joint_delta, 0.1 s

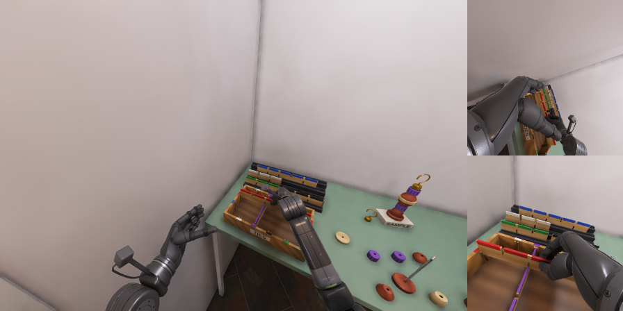R joints 9 19 4 112 -5 -74 59, 506 -367 945, 45 13 -88, 59 -79 18, 0, tips 14 38 123, 22 52 125, 4 52 124, -10 43 56, -21 38 54. L joints -4 0 -24 130 25 -43 86, 391 -48 1099, 24 -96 13, -94 -20 26, 96, tips 15 12 123, 21 -106 124, 4 -106 125, -13 -107 122, -28 -104 102. Torso joints 371. Base. Camera 76 -31 1489, 82 -28 -50, -32 -95 0

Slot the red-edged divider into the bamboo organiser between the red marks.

R497497498496497509502500t504526488i498487494m501489494r500499499l501500500 L500501501500501500500500
